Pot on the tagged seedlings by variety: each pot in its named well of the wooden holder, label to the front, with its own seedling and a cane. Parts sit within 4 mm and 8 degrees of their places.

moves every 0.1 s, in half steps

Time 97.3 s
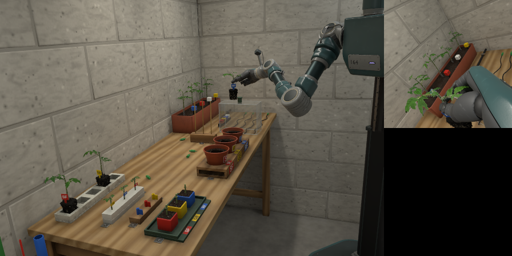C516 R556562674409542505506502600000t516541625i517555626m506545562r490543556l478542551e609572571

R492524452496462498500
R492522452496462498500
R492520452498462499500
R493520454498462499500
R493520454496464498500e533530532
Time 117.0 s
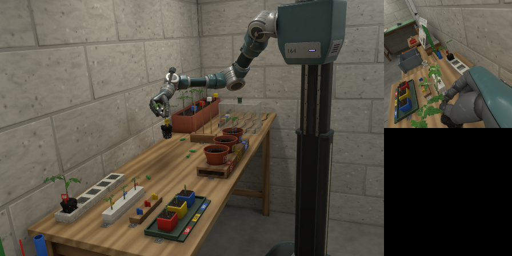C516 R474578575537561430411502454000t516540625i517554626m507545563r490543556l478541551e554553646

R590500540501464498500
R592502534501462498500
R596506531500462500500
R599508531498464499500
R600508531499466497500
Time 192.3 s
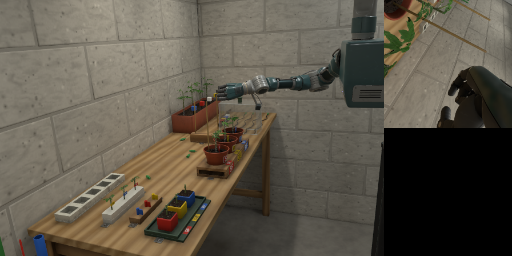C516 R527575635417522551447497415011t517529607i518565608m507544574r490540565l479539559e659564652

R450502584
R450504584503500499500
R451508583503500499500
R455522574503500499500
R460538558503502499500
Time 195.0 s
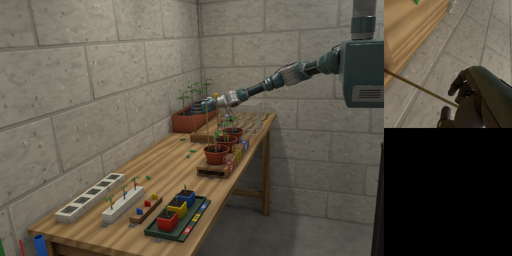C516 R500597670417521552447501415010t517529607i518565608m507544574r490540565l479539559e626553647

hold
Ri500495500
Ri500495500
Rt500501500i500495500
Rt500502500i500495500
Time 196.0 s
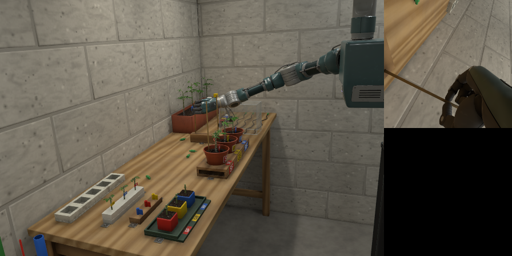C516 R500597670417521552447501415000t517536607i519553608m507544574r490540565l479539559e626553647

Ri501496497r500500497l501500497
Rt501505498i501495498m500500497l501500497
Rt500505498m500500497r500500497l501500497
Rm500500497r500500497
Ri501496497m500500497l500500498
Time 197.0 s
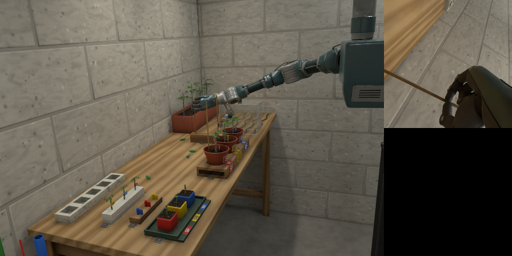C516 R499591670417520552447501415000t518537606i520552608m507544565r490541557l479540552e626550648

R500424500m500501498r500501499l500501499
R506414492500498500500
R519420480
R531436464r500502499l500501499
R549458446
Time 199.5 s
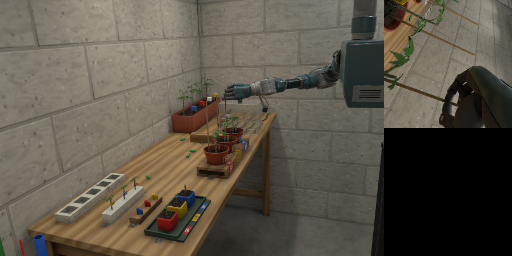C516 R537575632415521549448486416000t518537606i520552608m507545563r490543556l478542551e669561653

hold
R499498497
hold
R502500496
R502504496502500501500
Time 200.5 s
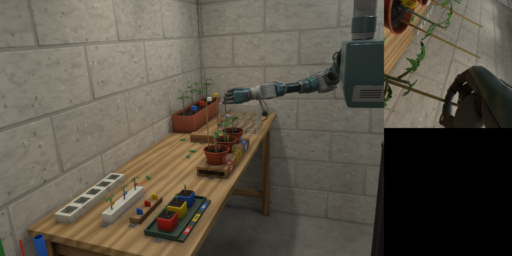C516 R537580631415520550448488416000t518537606i520552608m507545563r490543556l478542551e669566651

R501510498
hold
R502500496
hold
Rt501503499i500497499
Rt500501500i500499500
Rt500499500i500501500
Rt500499500
Rt500498500i500502499
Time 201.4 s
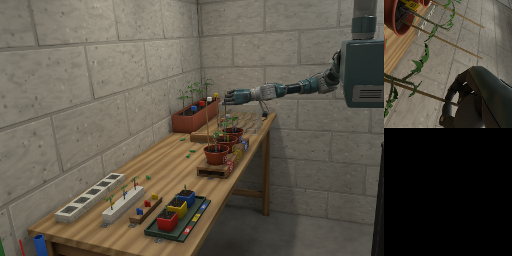C516 R537581631415520550448488416000t518535606i519553608m507545563r490543556l478542551e669567650

Rt500497501i500502500
Rt500494500i499507500m500500502r500499501l500499501
Rt500493500i499510500m500499506r500499502
Rt500496500i499509500m500498507r500498506l501498505
Rt500499500i499505500m499499507r500499504l501499504
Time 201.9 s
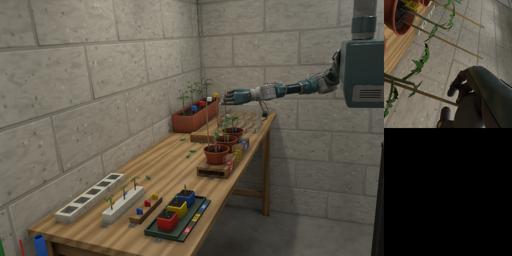C516 R537581631415520550448488416011t517528606i518564608m507543569r490541560l478540554e669567650

Rm499500505r500497504l501499506
R508498493m500500504r500498504
R517496488m500500502l500499504
R529490481l500500502
R536484477499500497500r500501501l500500501
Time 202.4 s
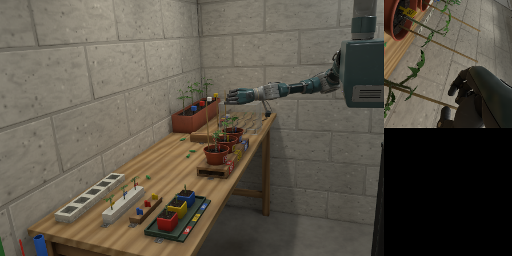C516 R541580629415520550448487416010t518529606i518565608m506543574r490539564l478539559e672566650

R527478482489504495500r500501501
R515472487478506491500r500501501
R504470491470508490500e497472512
R502472496468508489500e495474511
R500472496470508488500r500500501e492472512
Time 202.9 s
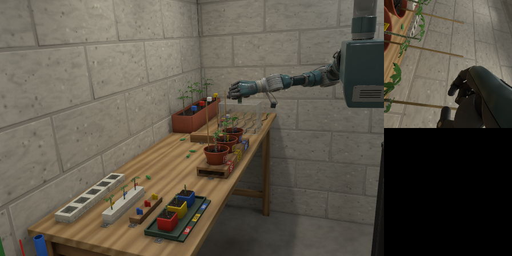C516 R544574627421539548441473424010t518529606i518565608m506543574r490540566l478539560e673559653

R499472497470508488500e490472511
R499472497470508490500
R501474498470508490500
R501474498470508488500
R499472497468508489500
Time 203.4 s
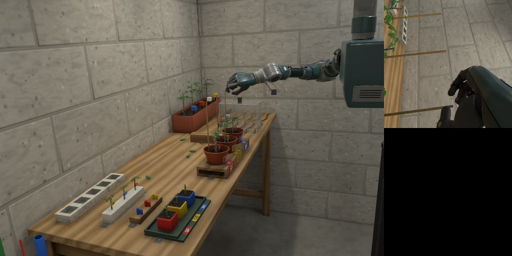C516 R544567627430560539432460439010t518529606i518565608m506543574r490540566l478539560e670553655

R499472497470508490500
R498472499470508490500
R498470499470508490500
R498470499470506488500
R501472498476506490500
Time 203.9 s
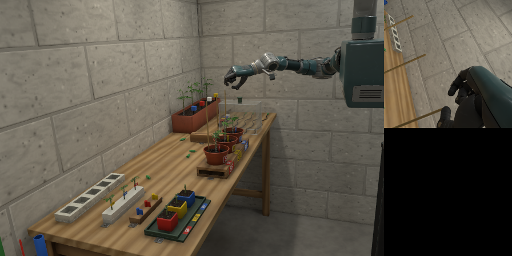C516 R544560627440576524423453456010t518529606i518565608m506543574r490540566l478539560e667550656

R501476498483504494500
R502486496490502497500
hold
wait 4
R501500498
hold
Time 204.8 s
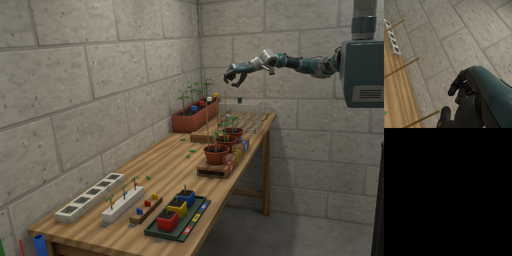C516 R544558627441578520422452461010t518529606i518565608m506543574r490540566l478539560e666549656

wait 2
Rt504502501i499503501m500500502
Rt525514502i498519509m500500514r500499505l500500501
Rt542532495i499548507m498528545r498507532l499500516
Rt542548482i506566492m497581544r495547553l492523541
Rt521554470i509551484m499601514r491592533l484567535
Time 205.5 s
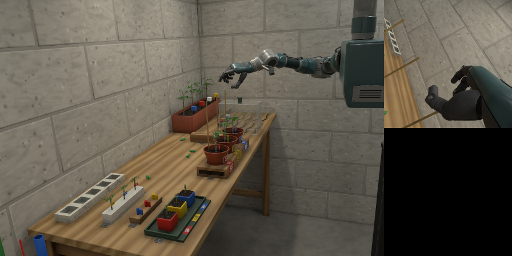C516 R544558627441578520422452461021t560558603i517614616m504573622r488549602l478541581e666549656

Rt498545471i508525486m501575486r494592500l482580507
Rt489528480i505509492r498557478l488557484
Rt492511492i503506494m500510491l497522484
Rt494505497m500507493r500506493l500507493
R495502496498502499500t496502500r500503496
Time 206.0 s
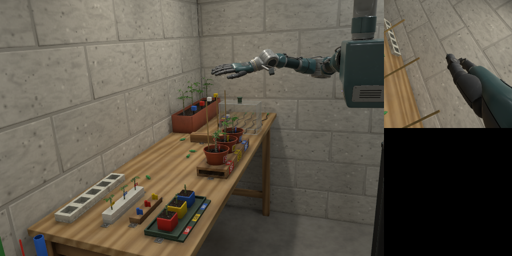C516 R544558627441578520422452461029t559603573i526643598m504650605r482643600l460622586e666549656

R487504496493502496500l500501499
R474508494485504495500t499500501m500501499
R462512490476508490500
R456514490470510488500
R458514491468508489500
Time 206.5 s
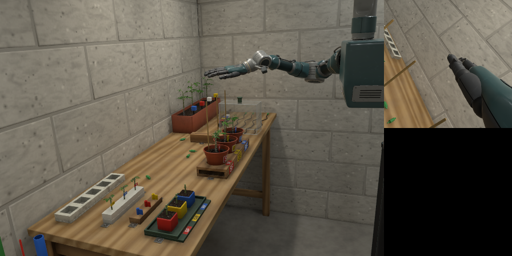C516 R536562625448585509417452474029t556604574i527643597m504654602r482645597l460623585e656555655

R461522492470508490500
R465532494473508491500
R472546493483506494500
R483560494
R494556495
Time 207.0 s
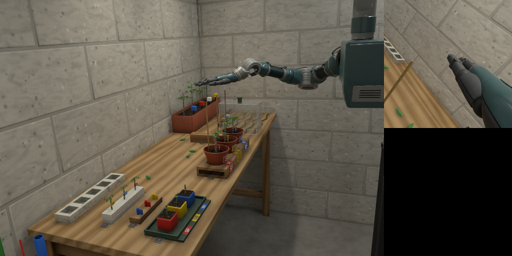C516 R528573623454589495412454488029t556604574i527643597m504654602r482645597l460623585e648561651

R500540496500500500500
R501520498
R501508498
hold
hold
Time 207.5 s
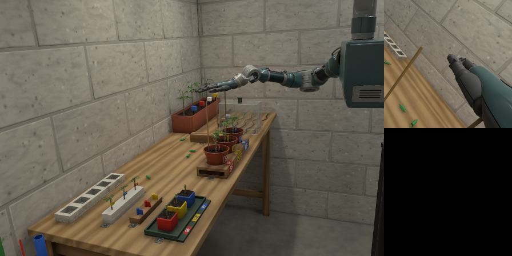C516 R527579623454589494412454488029t556604574i527643597m504653602r482645597l460623585e649564651

hold
hold
hold
R500496496
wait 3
R504506500499500502500
R506516501
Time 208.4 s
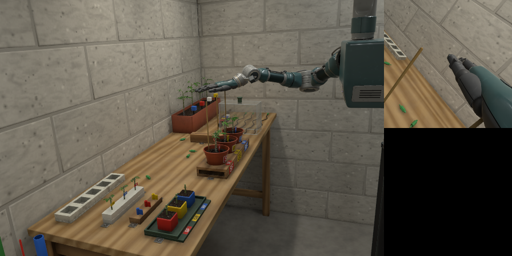C516 R527579623454589494412453488029t556604574i527643597m504653602r482645597l460623585e649564651

R507522499
R505522498
R503522499
R501522498
R502522496
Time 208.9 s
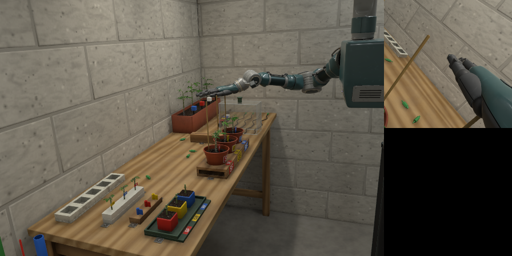C516 R528584624454588494412453488029t556604574i527643597m504653602r482645597l460623585e651566650

R502528496
R502532496
R502532496
R504532497499502502500
R503530499
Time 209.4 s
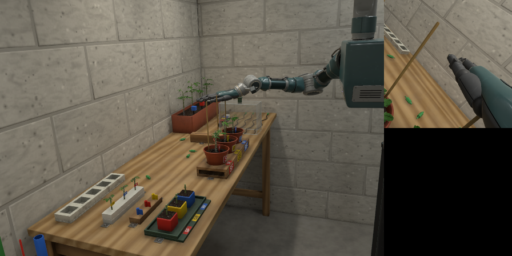C516 R529591624453588495412453488029t556604574i527643597m504653602r482645597l460623585e652568649

R504528497
R502522496
R502518496
hold
hold
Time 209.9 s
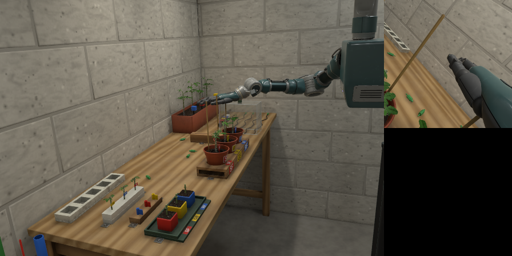C516 R529594624453588495413453488029t556604574i527643597m504653602r482645597l460623585e652569649

R501506498
R502494496
R500470496
R500442496
R502422492
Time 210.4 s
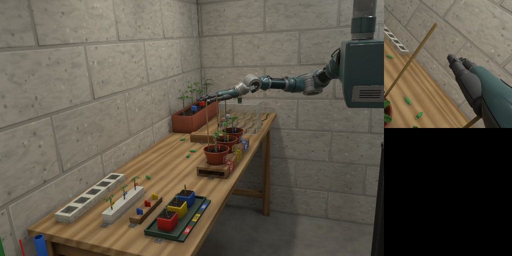C516 R528588624454588495412453489029t556604574i527643597m504653602r482645597l460623585e652567650

R498418486
R488434470500504500500
R478454449500510500500
R467476426500520500500
R458488413500526500500e416538454
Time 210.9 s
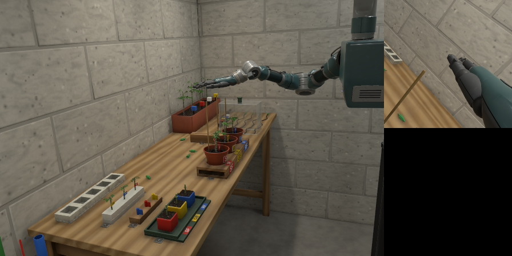C516 R524573615453588498412453496029t556604574i527643597m504653602r482645597l460623585e641568647

R458496413500526500500
R463498422500522500500
R475514441500514500500
R485528462502508501500
R495532482
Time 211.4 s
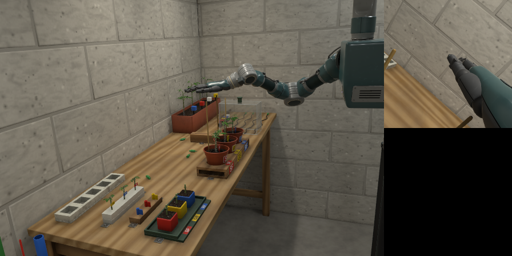C516 R515575597453588506413453511029t556604574i527643597m504653602r482645597l460623585e624576634

R499524493
R501512498
hold
hold
hold
R501508498501500498500
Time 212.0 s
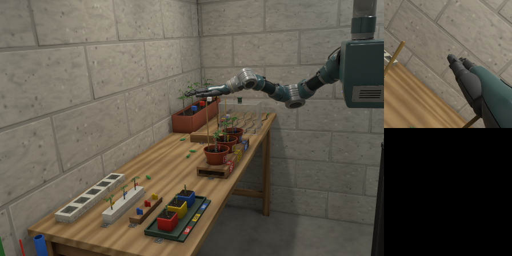C516 R515578597453588506413453511029t556604574i527643597m504653602r482645597l460623585e624578633

R499516497
R500520496
R500520496
R502520496
R502522496
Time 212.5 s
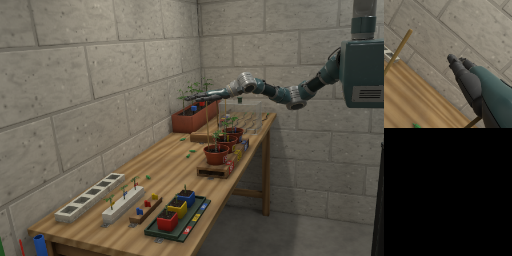C516 R514583596454588507412453511029t556604574i527643597m504653602r482645597l460623585e626580632

R502524496
R500528496
R499530497
R500530496
R502530496
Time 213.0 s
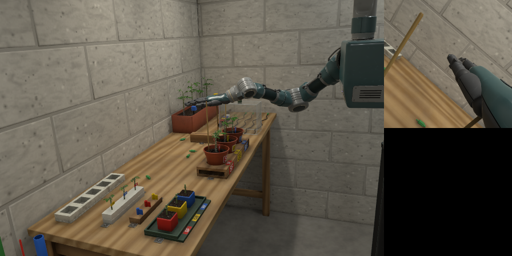C516 R514590596454589507412454511029t556604574i527643597m504653602r482645597l460623585e627583631

R502528496e510506498
R502526496e509506500
R502522496
R502516496
hold
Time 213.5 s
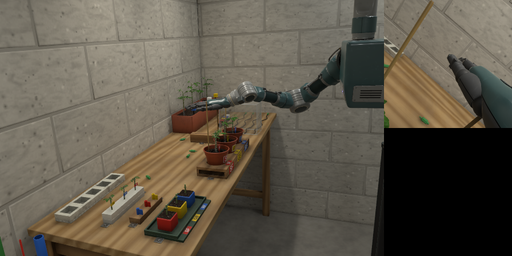C516 R515593596454588507412453511029t556604574i527643597m504653602r482645597l460623585e628584631

R499516497
hold
hold
R501506498
R501492498
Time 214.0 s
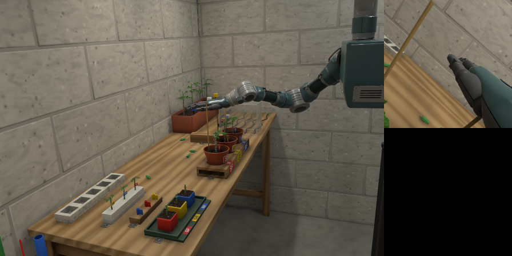C516 R514593596455589507412454511029t556604574i527643597m504653602r482645597l460623585e628583631

R501466498
R502438496
R502420492
R497418483
R488436465
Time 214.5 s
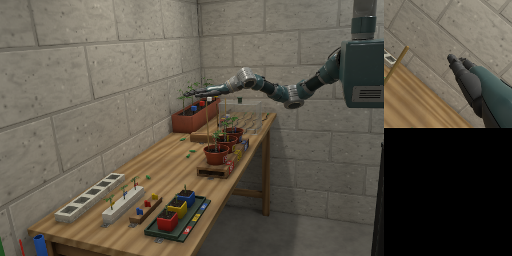C516 R513576594454588507412453511029t556604574i527643597m504653602r482645597l460623585e622578631

R479456443e448482474
R471478419
R465488407
R464496405
R468500415500500500500
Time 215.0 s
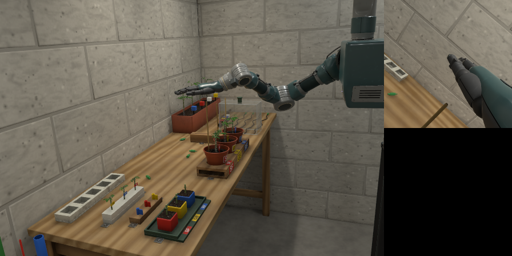C516 R505572572454588507412453511029t556604574i527643597m504653602r482645597l460623585e606577618

R478514436
R486528460e488506474
R494530479
R499524493
R502514496
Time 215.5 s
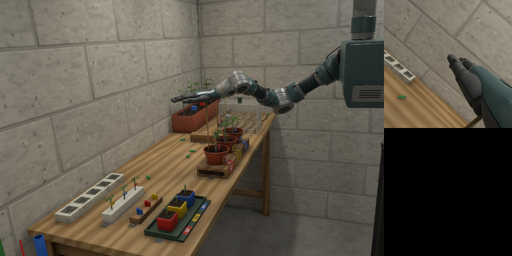C516 R502578565454588507412453511029t556604574i527643597m504653602r482645597l460623585e603578611

hold
hold
R504508497
R504518497
R503522499
R501522498
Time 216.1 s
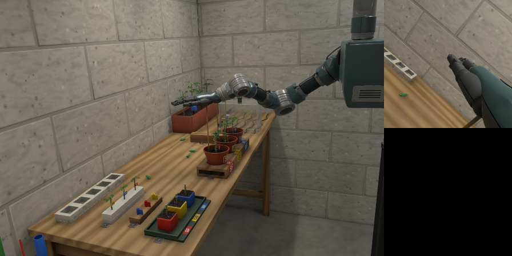C516 R502581565454588507412453511029t556604574i527643597m504653602r482645597l460623585e605580611

R501522498
R502522496
R502526496
R499530497
R499530497
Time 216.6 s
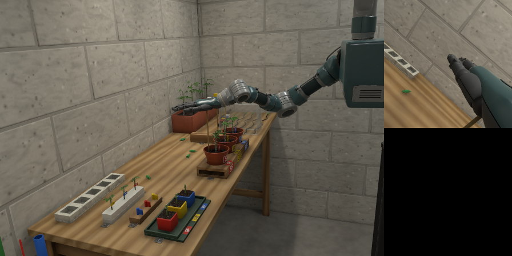C516 R502587565454588507412453511029t556604574i527643597m504653602r482645597l460623585e606583610

R501530498
R501530498
R501530498
R501528498e508508502
R502524496499500502500e505506503
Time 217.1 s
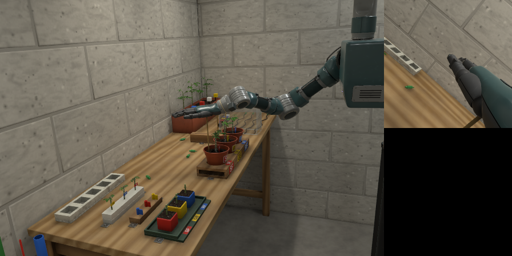C516 R502593565454588507412453511029t556604574i527643597m504653602r482645597l460623585e608585610

R501520498
hold
hold
hold
R501510498
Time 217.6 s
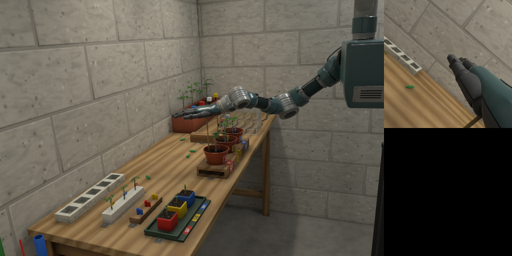C516 R502593564454589507412454511029t556604574i527643597m504653602r482645597l460623585e608584610

R501496498
R501472498
R505446498
R524434492
R546440487
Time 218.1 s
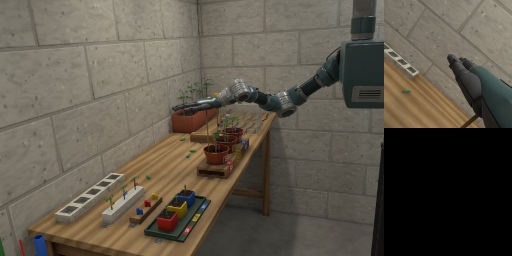C516 R503584564454588506412453511029t556604574i527643597m504653602r482645597l460623585e606582611

R568454484e512498517
R587470481e520506519
R598480477e526514515
R599482475e524516510
R599482475e520514505
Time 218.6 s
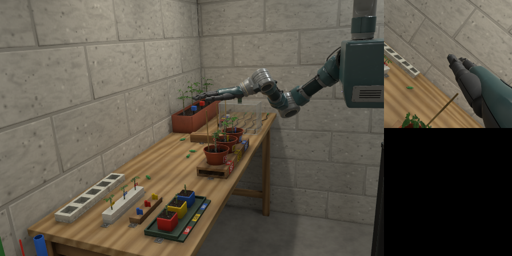C516 R526575560453588506413452512029t556604574i527643597m504653602r482645597l460623585e612585615

R596484476e514512503
R584486479
R569488482
R549492486
R529496490
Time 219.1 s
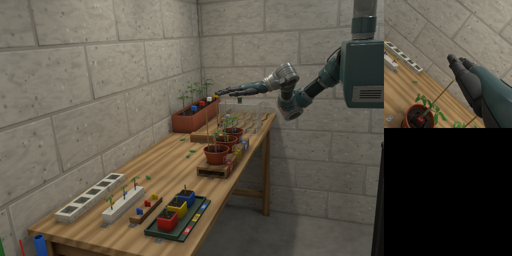C516 R547572555453588506413452512029t556604574i527643597m504653602r482645597l460623585e614588615

R514498494
R504500495503500499500
hold
hold
hold
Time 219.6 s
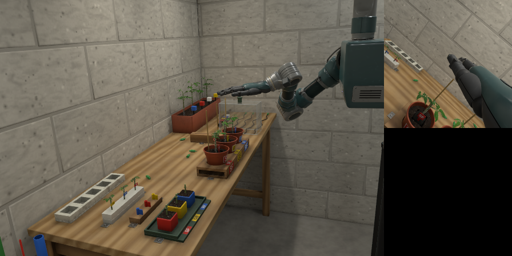C516 R548572555453588507413453511029t556604574i527643597m504653602r482645597l460623585e614588614

hold
hold
hold
hold
hold
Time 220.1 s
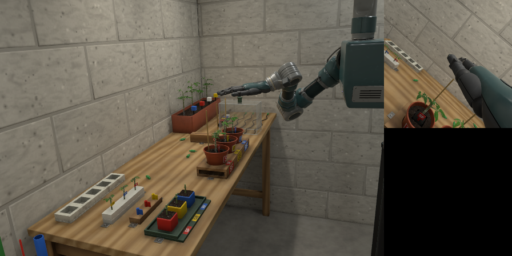C516 R548572555453588507413453511029t556604574i527643597m504653602r482645597l460623585e614588614

hold
hold
hold
hold
hold
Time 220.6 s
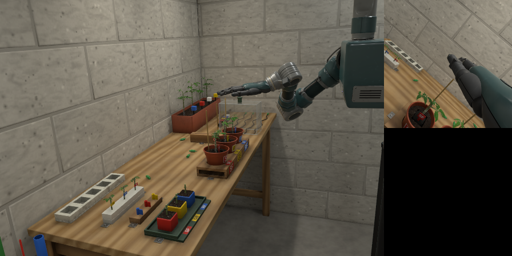C516 R548572555453588507413453511029t556604574i527643597m504653602r482645597l460623585e614588614

done
